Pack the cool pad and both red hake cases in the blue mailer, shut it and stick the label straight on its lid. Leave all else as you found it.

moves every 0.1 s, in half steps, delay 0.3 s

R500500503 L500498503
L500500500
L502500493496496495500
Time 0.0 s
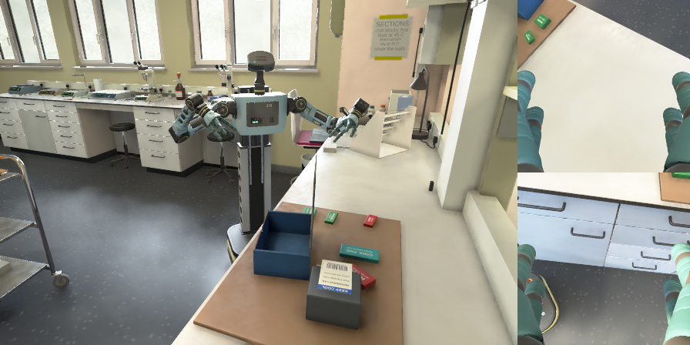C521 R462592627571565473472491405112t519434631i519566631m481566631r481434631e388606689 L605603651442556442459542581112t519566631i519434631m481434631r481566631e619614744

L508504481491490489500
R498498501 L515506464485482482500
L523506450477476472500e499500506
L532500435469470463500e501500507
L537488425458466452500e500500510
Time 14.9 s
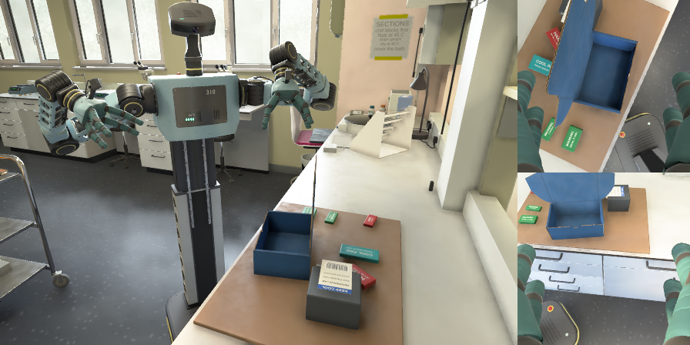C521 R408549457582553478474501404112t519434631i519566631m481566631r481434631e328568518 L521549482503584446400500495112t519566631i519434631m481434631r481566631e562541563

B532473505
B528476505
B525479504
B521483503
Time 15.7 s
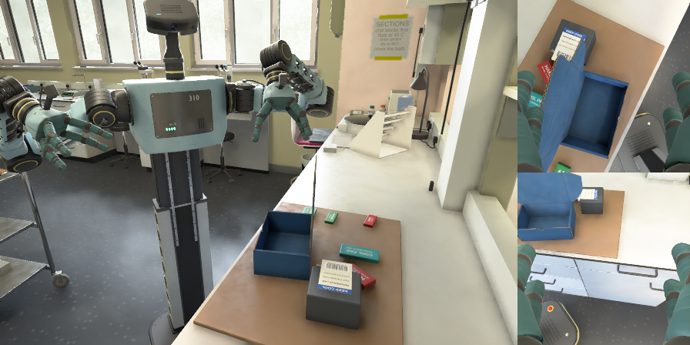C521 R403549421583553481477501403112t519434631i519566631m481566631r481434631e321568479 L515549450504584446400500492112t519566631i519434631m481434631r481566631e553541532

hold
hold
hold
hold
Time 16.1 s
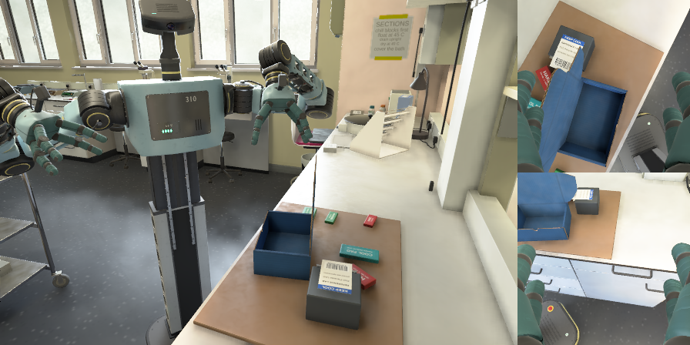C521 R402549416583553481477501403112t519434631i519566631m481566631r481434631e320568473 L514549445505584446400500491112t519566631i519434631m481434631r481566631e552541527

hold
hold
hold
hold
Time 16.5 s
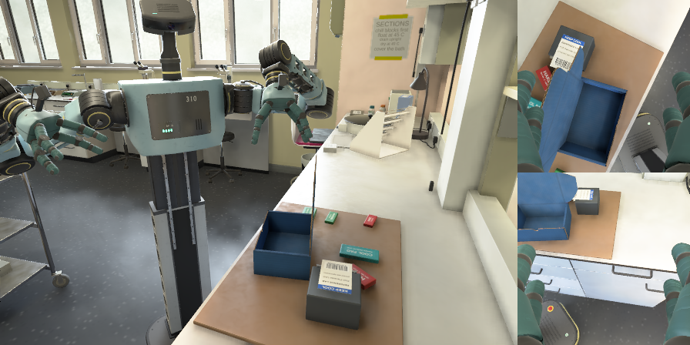C521 R403549417583553481477500403112t519434631i519566631m481566631r481434631e320568473 L514549445505584446400500491112t519566631i519434631m481434631r481566631e552541527

hold
L511502504501496502500t500488500i500512500m500512500r500488500
L524508504503492503500
L549516503505486509500t500489500i500511500m500511500r500489500
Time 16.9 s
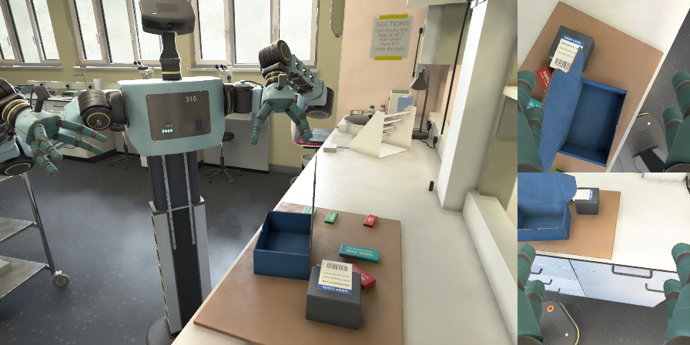C521 R403549416583553481477500403112t519434631i519566631m481566631r481434631e320568473 L514549445505584446400500491112t519566631i519434631m481434631r481566631e552541527

L575526506507478515500t500490499i500510499m500510499r500490499
L603534508510470518500t500499500i500501500m500501500r500499500
L623540507512464521500t500494501i500509501m500509501r500491501
L633544507513460523500t500496500i500505500m500505500r500495500
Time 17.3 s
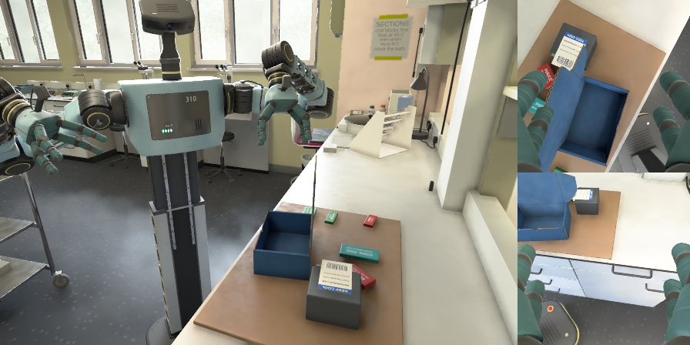C521 R403549416583553481477500403112t519434631i519566631m481566631r481434631e320568473 L517550445505585447401498488093t519554631i519445631m481445631r481555631e553542528

L636546507513458523500t500496500i500504500m500504500r500496500
L633550510515458521500t500497499i500502499m500502499r500498499
L625556510515458518500t500496500i500507500m500507500r500493500
L610572513514460514500t500499500i500501500m500501500r500499500
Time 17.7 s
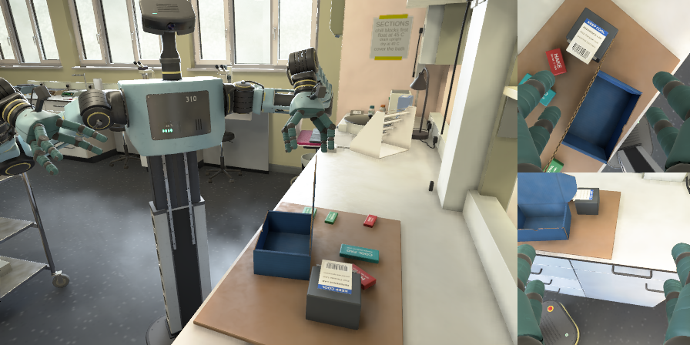C521 R403549416583553481477500403112t519434631i519566631m481566631r481434631e320568473 L535556446504588454405488470080t519548632i519452632m481452632r481548632e554543535

L592588514513460510500
L572608518514460504500
L556622521514462501500
L546630521516462500500
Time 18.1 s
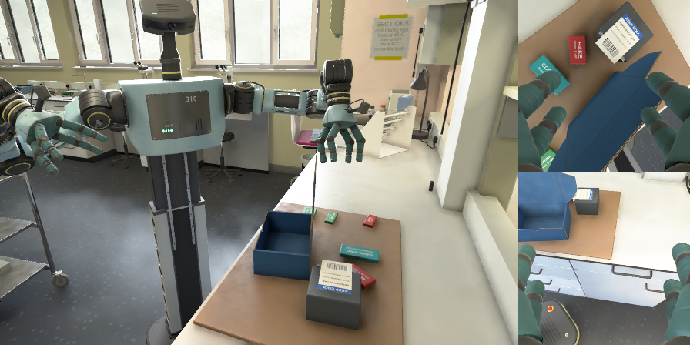C521 R403549416583553481477500403112t519434631i519566631m481566631r481434631e320568473 L555565447502592462416481448071t519544631i519457631m481457631r481543631e554545538

L542634522516462497500
L541634521516464497500
L539636522516464497500
L539636522516464497500
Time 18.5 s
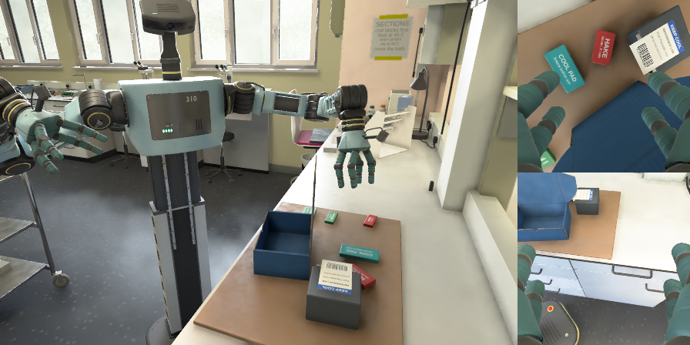C521 R403549416583553481477500403112t519434631i519566631m481566631r481434631e320568473 L566584450507595471430484430074t519545631i519455632m481455632r481545632e553549540

L539634522516464497500
L537624519514466499500
L531610519513470497500
L523582512509478498500
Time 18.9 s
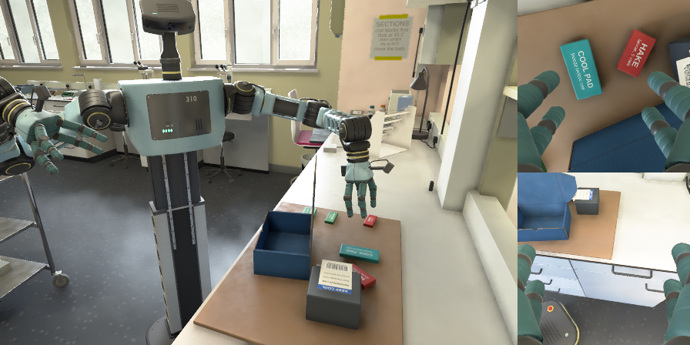C521 R403549416583553481477500403112t519434631i519566631m481566631r481434631e320568473 L573606453513597482446491416074t519545631i519455632m481455632r481545632e552554538

L515558511506484498500
L508530506
L504514505502496499500
hold
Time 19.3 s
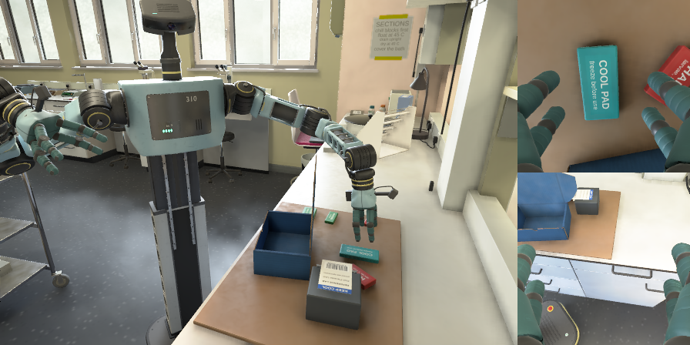C521 R403549416582553481477500403112t519434631i519566631m481566631r481434631e320568473 L580625456516598492462499407074t519545631i519455632m481455632r481545632e550561533

L498500501
hold
hold
hold
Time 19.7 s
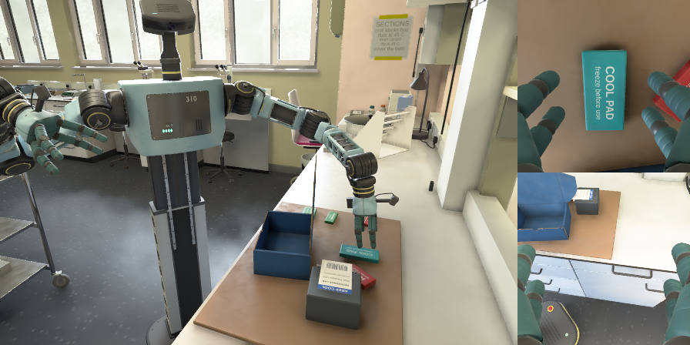C521 R403549416583553481477500403112t519434631i519566631m481566631r481434631e320568473 L580628456516598494465500406074t519545631i519455632m481455632r481545632e549561532

L500510503t500497500i500503500m500503500r500497500
L500524503500498500500i500505500m500505500r500495500
L501544502i500503500m500503500r500497500
L501560502t500495500i500507500m500507500r500493500
L503562503500498500500t500500499i500500499m500500499r500500499
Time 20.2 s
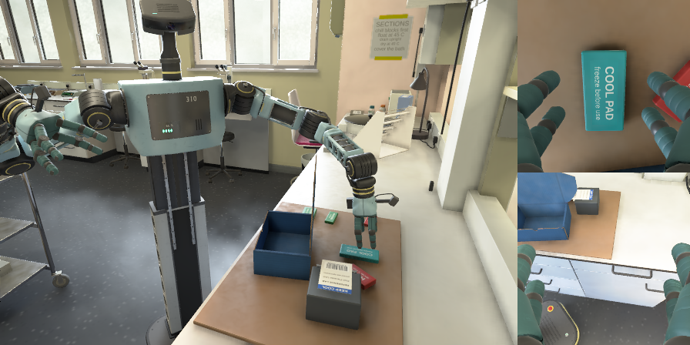C521 R403549416583553481477500403112t519434631i519566631m481566631r481434631e320568473 L580630456516598494465500406071t519543631i519456632m481456632r481543632e549562532

L503556503t500501500
L500540503i500497500m500497500r500503500
L500526503
L498512501r500501500
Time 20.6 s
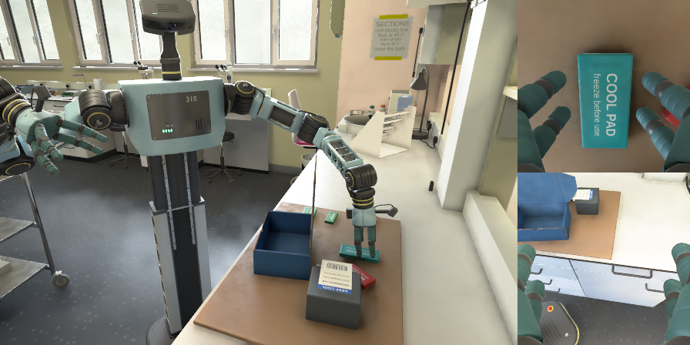C521 R403549416583553481477500403112t519434631i519566631m481566631r481434631e320568473 L581638456516599494466500406065t519541631i519460631m481460631r481540631e548565530

hold
hold
Lt500495500i500506500m500506500r500494500
Lt500488500i500511500m500512500r500488500
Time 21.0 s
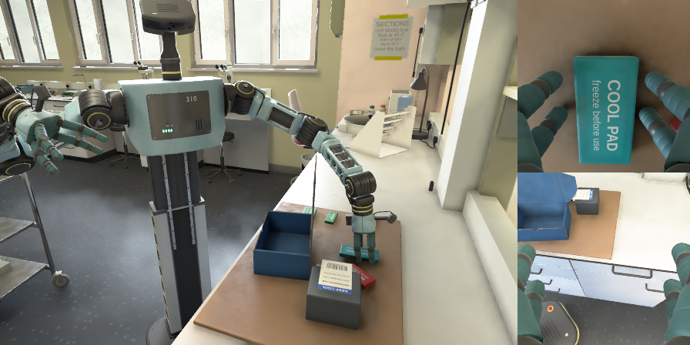C521 R403549416583553481477500403112t519434631i519566631m481566631r481434631e320568473 L581642456516598494466500406069t519543631i519457631m481457631r481542631e547567529

Li500511500r500488500
Lt500488500i500512500m500512500r500488500
L500502503t500488500i500512500m500512500r500488500
Lt500488500i500512500m500512500r500488500
Lt500487500i500513500m500512500r500488500
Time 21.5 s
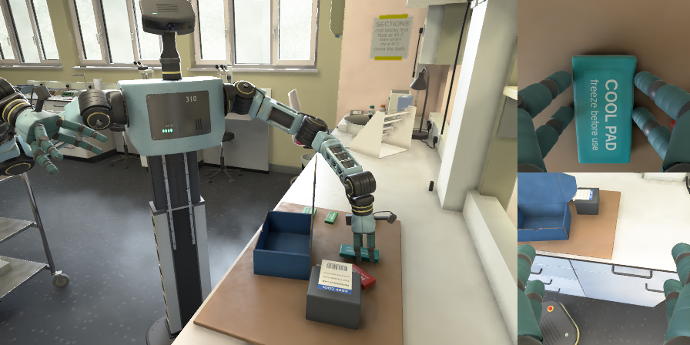C521 R403549416583553481477500403112t519434631i519566631m481566631r481434631e320568473 L581642456516599494466500406050t519533631i519466631m481465631r481534631e547567529

Lt500493499i500513499m500513499r500487499
Lt500498499i500503499m500514499r500487499
Lt500495498i500507498m500506498r500494498
Lt500489497i500515495m500513496r500487496
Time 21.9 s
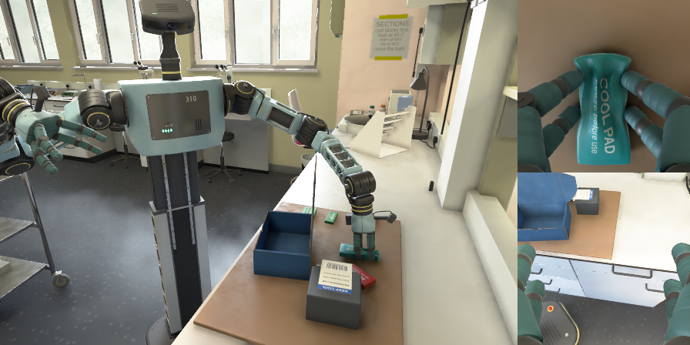C521 R402549416583553481477500403112t519434631i519566631m481566631r481434631e320568473 L581642457516599494466500406028t518521632i519476632m481472632r481526632e547566529

Lt500483494i500523491m500520492r500480492
Lt500484495i500524491m500522492r500478492
L500494503t500488495r500481493
L500484503t500490496i500515494m500513495
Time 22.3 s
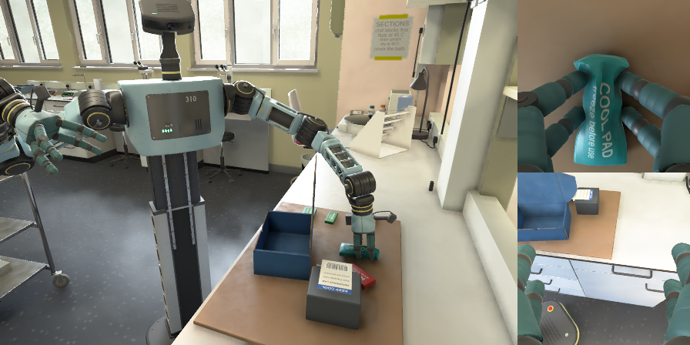C521 R403549416583553481477500403112t519434631i519566631m481566631r481434631e320568473 L581642456516599494466500406019t518516631i519481631m481478631r481522631e547567529

L500466503t500492498i500511496m500507498r500490497
L498450501t500496500i500505499m500500501r500497500
L497430503t500498500i500503500m500498501r500499500
L497418503t500496499i500505499m500501500r500496499
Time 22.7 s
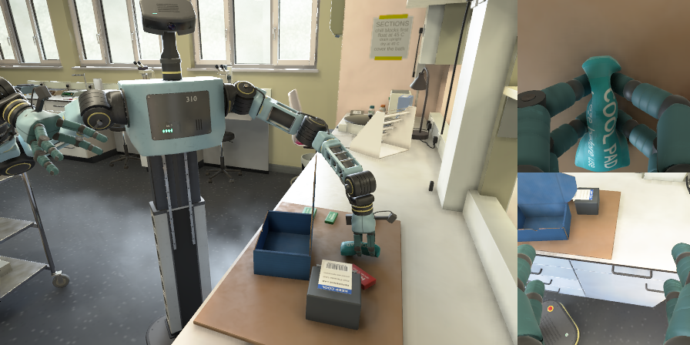C521 R403549416583553481477500403112t519434631i519566631m481566631r481434631e320568473 L581641457516598494466500406004t518510629i519490628m481489627r481512628e547566529

L497424503r500495498
L497440503
L497464503
Lm500504499
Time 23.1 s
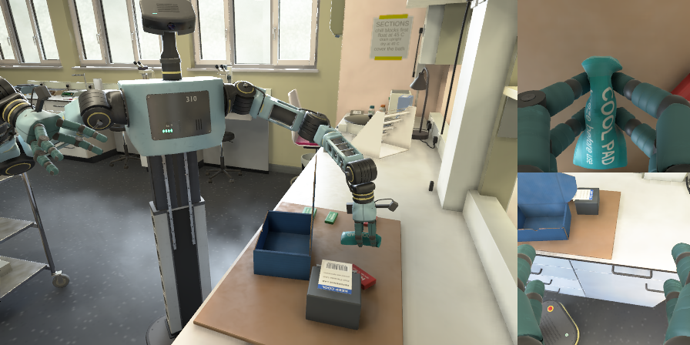C521 R403549416583553481477500403112t519434631i519566631m481566631r481434631e320568473 L581631457517598494466500406008t518511630i519487630m481484629r481515630e549563532

Li500506498r500495498
Lt500496499i500505499m500503500r500496499
Lt500497499
Li500505498m500503499r500497499
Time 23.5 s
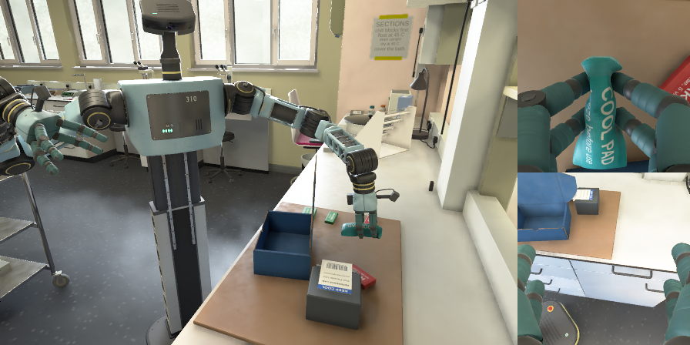C521 R403549416583553481477500403112t519434631i519566631m481566631r481434631e320568473 L580625457516598494466500406008t518511630i519487630m481484630r481516630e550560533

Li500505498m500503499
L497494503t501498500i500503499m500501500r500498500
L495484504498504501500
L492462506495508504500
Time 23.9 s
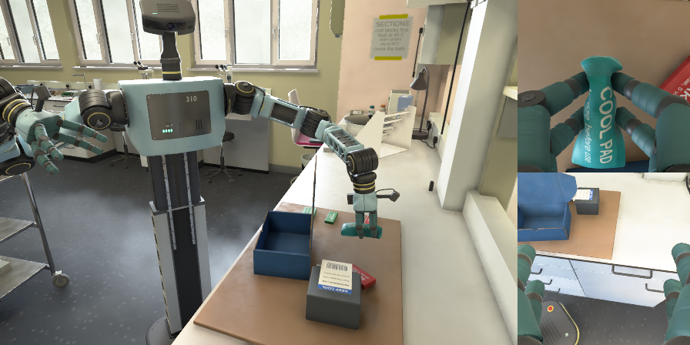C521 R403549416583553481477500403112t519434631i519566631m481566631r481434631e320568473 L580625457516598494466500406010t518512631i519486631m481483631r481517631e550560533

L489436509492512506500t500497499r500497499
L483408511491516508500i500504499m500502499
L479386515488522510500r500497499
L476370515486526511500t500497499i500503499m500502499
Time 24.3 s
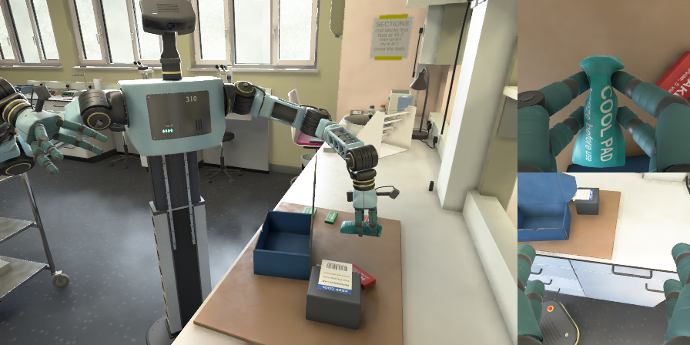C521 R403549416583553481477500403112t519434631i519566631m481566631r481434631e320568473 L580622457515599493464499407013t519513632i519484631m481481631r481519632e550560534

L474362516485528513500r500498499
L474360516485528513500m500502500
L474358516485528513500
L474358516486528511500
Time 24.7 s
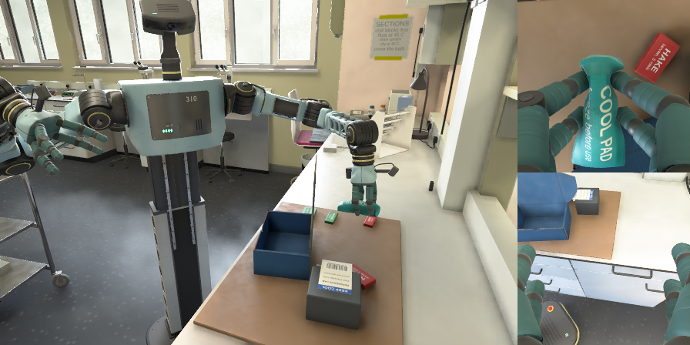C521 R403549416583553481477500403112t519434631i519566631m481566631r481434631e320568473 L576602459508598483452489413014t518513632i519483632m481480631r481519632e553552542

L473358517486528514500m500503499r500496499
L468362518486528511500
L461372519488528510500
L444392520491530505500
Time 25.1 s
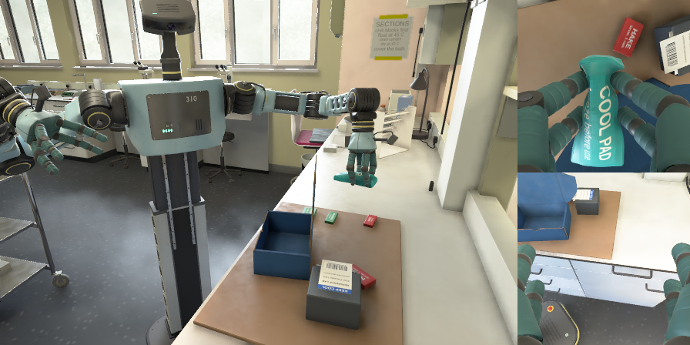C521 R403549416583553481477500403112t519434631i519566631m481566631r481434631e320568473 L572582461500597475442480421014t518513632i519483632m481479632r481520632e553548546

L424416521493532498500i500505499
L400444523496532493500
L381466526499534486500
L365484528502534483500
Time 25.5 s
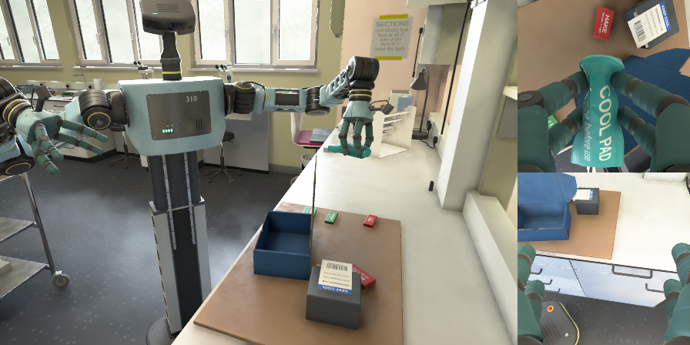C521 R403549416583553481477500403112t519434631i519566631m481566631r481434631e320568473 L566562463491595470431472433014t518513632i519483632m481479631r481520632e554543547

L358492529502536480500e499490506
L360500528502536480500e500492497
L369508523503536482500r500497499e502496483
L386528516504536483500
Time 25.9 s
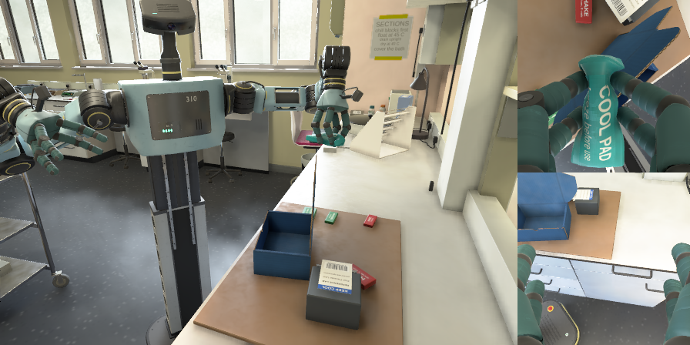C521 R403549416583553481477500403112t519434631i519566631m481566631r481434631e320568473 L547557467494595470418478447014t518513632i519482632m481479631r481520632e554542550

L411552506504536486500
L438582494504536489500
L464606485505538493500
L482624478506538495500
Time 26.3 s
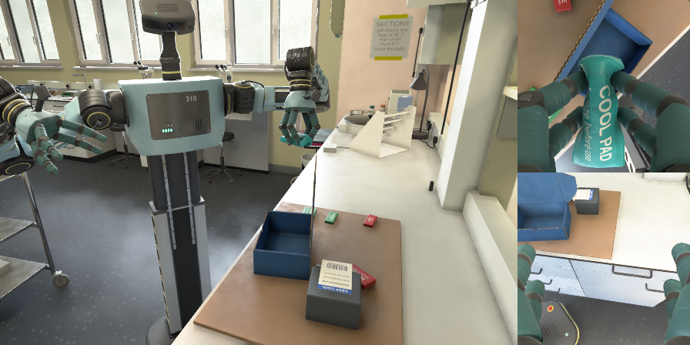C521 R403549416583553481477500403112t519434631i519566631m481566631r481434631e320568473 L526560470500596473406490466014t518513632i519482632m481479631r481520632e554541548

L492632475506538495500
L496636473506538495500
L497638471505538493500
L497638471505536493500
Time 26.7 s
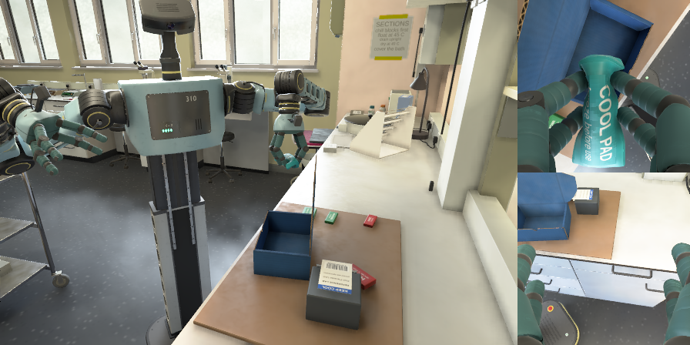C521 R403549416582553481477500403112t519434631i519566631m481566631r481434631e320568473 L521579467498597477401495486014t518513632i519482632m481479631r481520632e554547546

L497638471505536493500
L497636474503532495500
L498634478503528495500
L499630486502520496500
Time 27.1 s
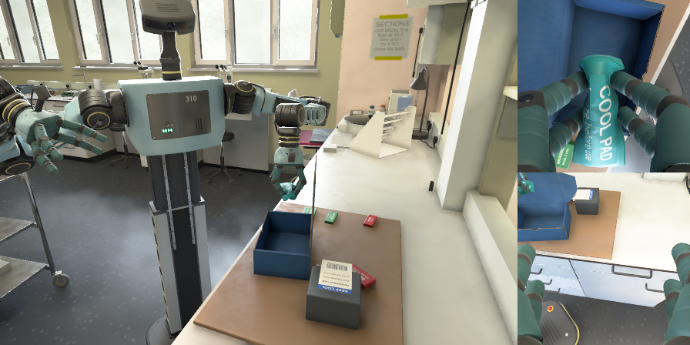C521 R403549416582553481477500403112t519434631i519566631m481566631r481434631e320568473 L521601462497598481400498507014t518513632i519482632m481479631r481520632e552554543

L498624491
L499614496499506498500
L499600498
L500584500
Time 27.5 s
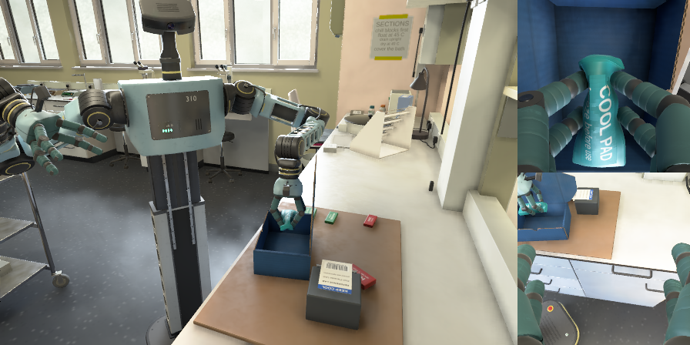C521 R403549416582553481477500403112t519434631i519566631m481566631r481434631e320568473 L520620459496598483402499519014t518513632i519482632m481479631r481520632e550560540

L500564503500500500500
L501544502t500499499i500503498m500502499r500498499
L500528503t500506500i500497499m500497500r500503500
Lt500514500i500490500m500493500r500508500
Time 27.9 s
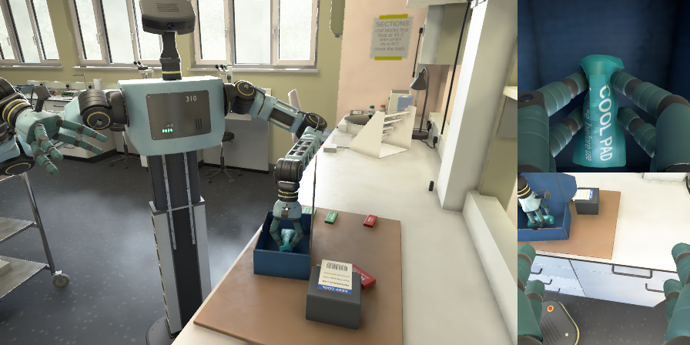C521 R403549416583553481477500403112t519434631i519566631m481566631r481434631e320568473 L520636458496598483402500521014t518513632i519482632m481479631r481520632e548566538

L500506503t500515499i500489499m500492499r500509499
Lt500512499i500491499m500493499r500507499
Lt500508499i500494499m500495499r500505499
Lt500505499i500496499
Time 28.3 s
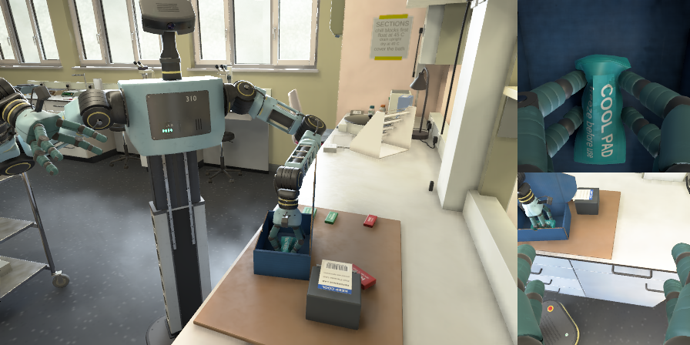C521 R403549416583553481477500403112t519434631i519566631m481566631r481434631e320568473 L520641458496599483402500520031t518523632i519476632m481474632r481526632e547569538

Lt501500500i500499500
Lt500498500i500501500m500501500r500499500
Lt500497500i500502500m500502500r500498500
Lt500507500i500493500m500494500r500506500
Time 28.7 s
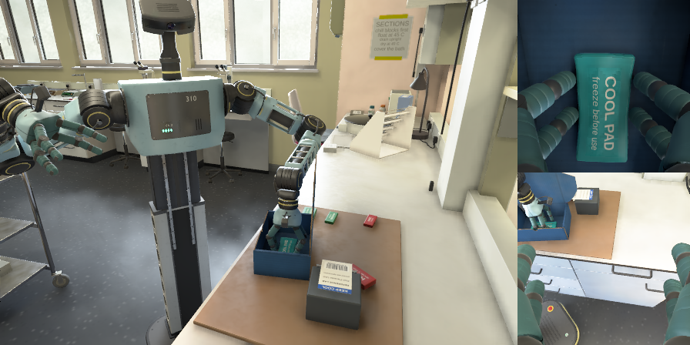C521 R403549416583553481477500403112t519434631i519566631m481566631r481434631e320568473 L520641458496598483402500520049t519533631i519468631m481468631r481532631e547569538

L498494501m500493500r500507500
L500486503
L500466503
L501444504
L499416506e517464504
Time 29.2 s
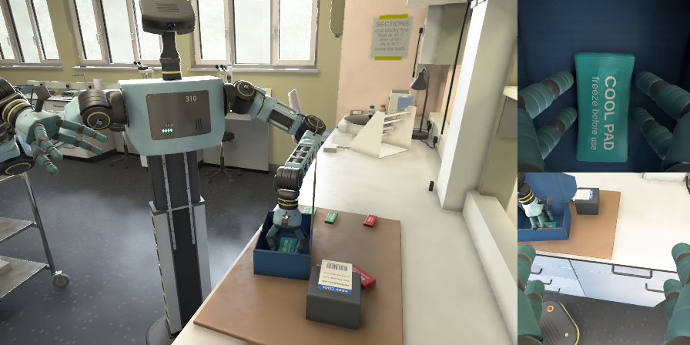C521 R403549416583553481477500403112t519434631i519566631m481566631r481434631e320568473 L520640458496598483402500520058t519537631i519463631m481464631r481536631e547568538

L497394505497498500500t500504500i500495500m500495500r500505500
L484380503492496499500
L472374497484494500500
L457386489476488502500
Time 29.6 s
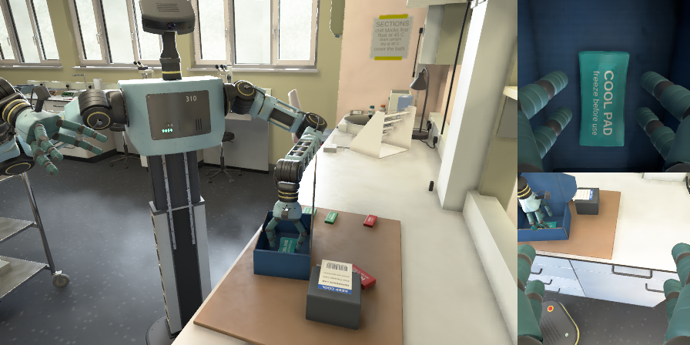C521 R403549416583553481477500403112t519434631i519566631m481566631r481434631e320568473 L520631459496598483402500520061t519539631i519461631m481461631r481538631e549564539

L447402479467484504500
L446426469464482507500
L455448464464484507500
L469468469471488506500
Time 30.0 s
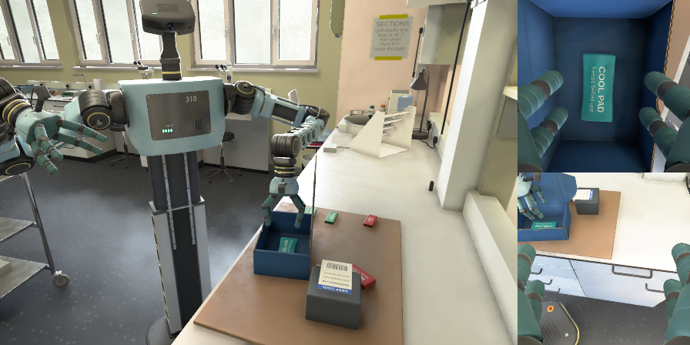C521 R403549416583553481477500403112t519434631i519566631m481566631r481434631e320568473 L517614458497597476401501517069t519542631i519457631m481457631r481543631e551559541

L480482475480492504500
L489490486
L493494495494498502500
hold
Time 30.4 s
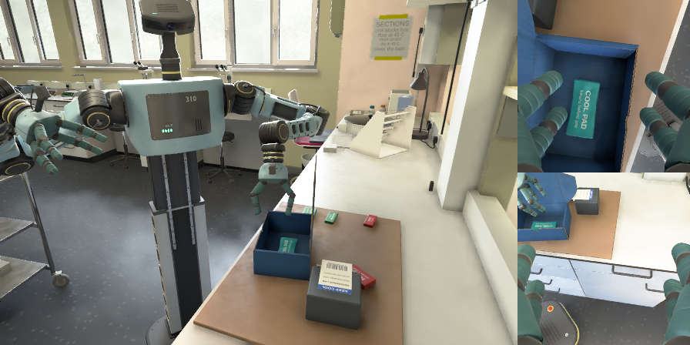C521 R403549416583553481477500403112t519434631i519566631m481566631r481434631e320568473 L509604452498591458400501508069t519543631i519457631m481457631r481543631e551559540

L500500503
hold
hold
hold
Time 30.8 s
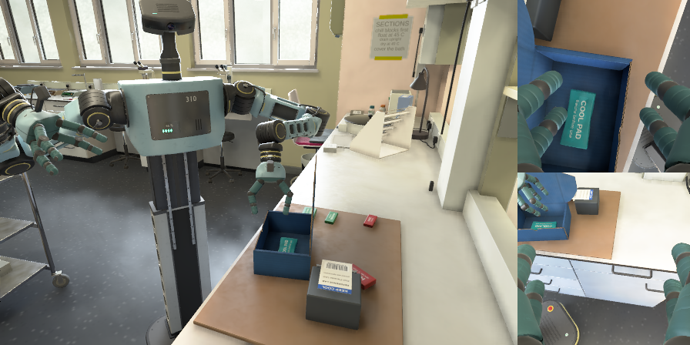C521 R403549416583553481477500403112t519434631i519566631m481566631r481434631e320568473 L508603450497588453400500506069t519543631i519457631m481457631r481543631e551560540

R504500499503500500500
R511502494506502501500e506500482
R518506488510502502500e513502466
R525510480512504505500e519504451
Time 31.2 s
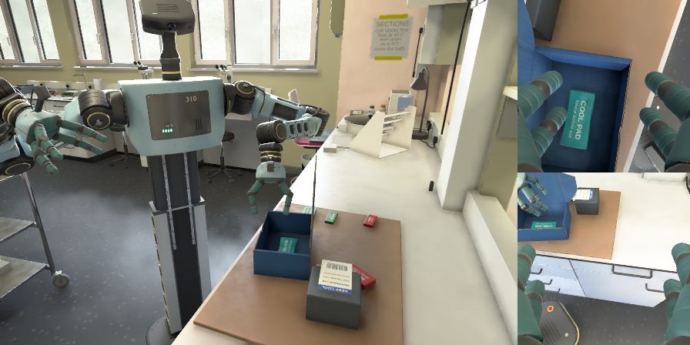C521 R403549416583553481477500403112t519434631i519566631m481566631r481434631e320568473 L508603450497588453400500506069t519543631i519457631m481457631r481543631e551560540

R532512473516508510500e523498437
R537514467520512515500e527490429
R538514461521516519500e530480423
R536516455520522525500e530468420 L500498503
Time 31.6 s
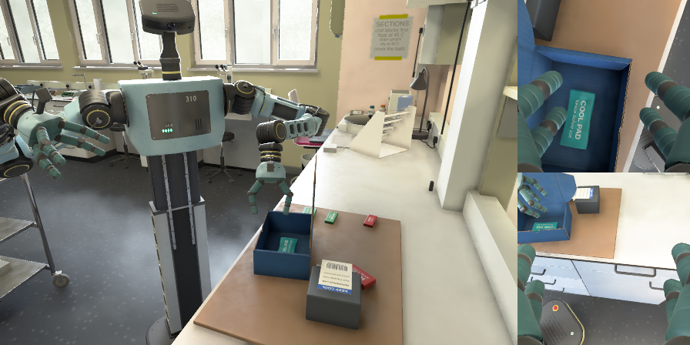C521 R406550414581556483476506403112t519434631i519566631m481566631r481434631e322568469 L508603450497588453400500506069t519543631i519457631m481457631r481543631e551560540

R528516449519528529500e528460425
R514514442514536533500e526452431
R499510436512544534500e521444441
R484506433508550535500e516438450
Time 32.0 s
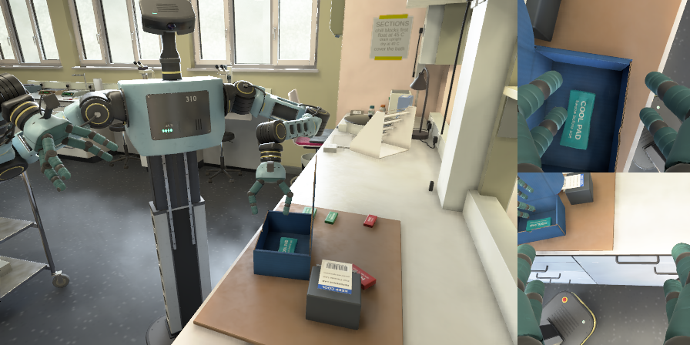C521 R412553407573566484467514407112t519434631i519566631m481566631r481434631e326566457 L508603450497588453400500506069t519543631i519457631m481457631r481543631e551560540

R470502432506554532500e511438463
R458498436501554530500e508444472
R452494441499552524500e502448483
R452492451498546520500e501458489
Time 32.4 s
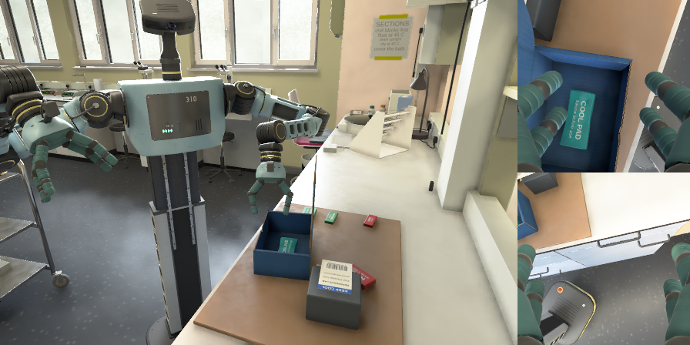C521 R411555395552581473441511420112t519434631i519566631m481566631r481434631e330555445 L508603450497588453400500506069t519543631i519457631m481457631r481543631e551560540

R457492463497538515500e496468495
R468494477498526510500e500480497
R480496488497516505500e500492500
Re502496499
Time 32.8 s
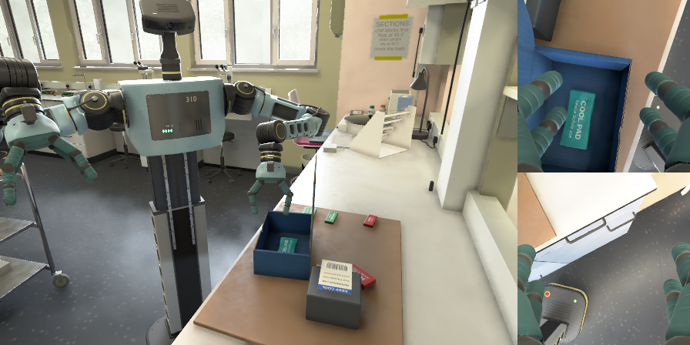C521 R403555385533586462421503439112t519434631i519566631m481566631r481434631e330547443 L508603450497588453400500506069t519543631i519457631m481457631r481543631e551560540

hold
hold
hold
hold
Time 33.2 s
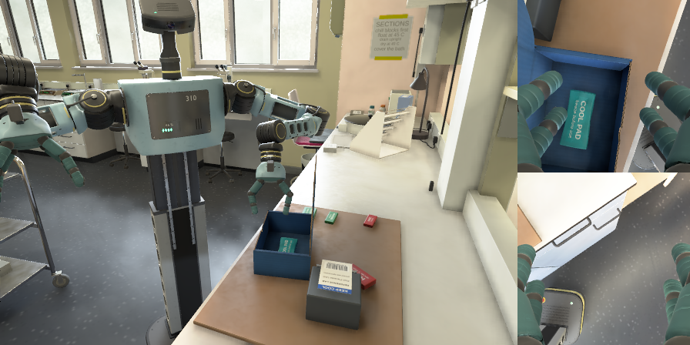C521 R400554383528587459417500444112t519434631i519566631m481566631r481434631e330546443 L508603450497588453400500506069t519543631i519457631m481457631r481543631e551559540

hold
B500499504
B500496511
B499493518
B499491524
B499489530
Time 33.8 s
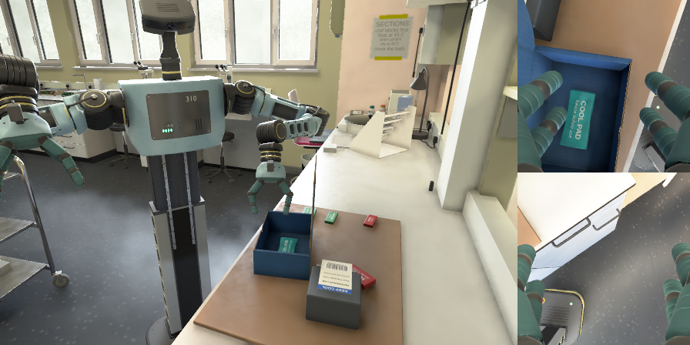C521 R401554383528587458417500444112t519434631i519566631m481566631r481434631e330546443 L508603450497588453400500505069t519543631i519457631m481457631r481543631e551560541

B499486537
B498484543
B498482548
B499480554
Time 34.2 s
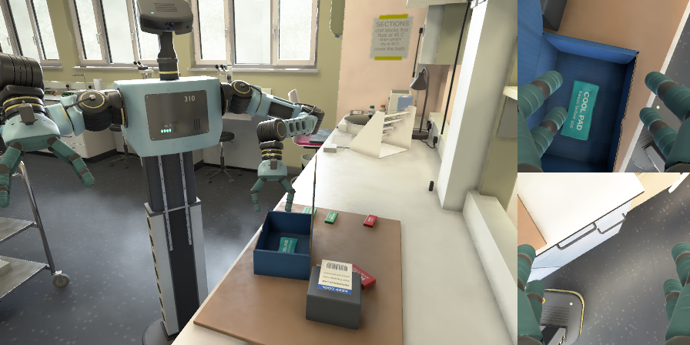C521 R407554381531587460421500439112t519434631i519566631m481566631r481434631e333546435 L510603455500588453400500499069t519543631i519457631m481457631r481543631e546560548

B499478559
B499476564
B498475568
B498473572
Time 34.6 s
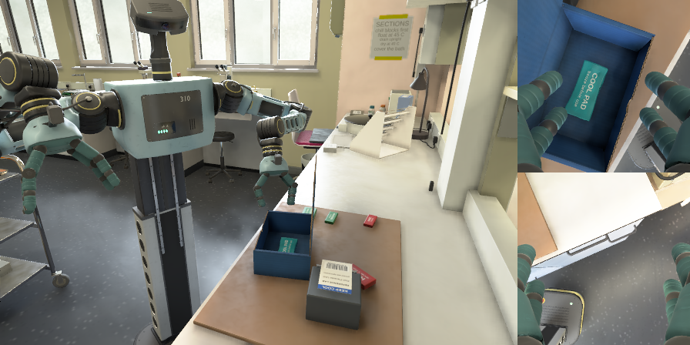C521 R422554377536587465430500428112t519434631i519566631m481566631r481434631e341546420 L513603464507588453401500485069t519543631i519457631m481457631r481543631e536560561

B499472576
B499471579
B499470582
B498469584
